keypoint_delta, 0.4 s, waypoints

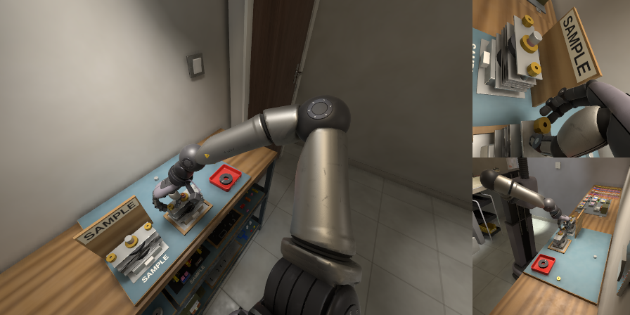R -202 462 289, -1 100 0, -99 -1 -16, 22, tips 12 22 104, 20 57 105, 6 57 106, -8 35 48. Base. Camera 583, 0 67 74, 100 0 0

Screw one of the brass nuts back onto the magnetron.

R498501500497499524508499478t501499500i500501500m500500500r500498507 B499500500
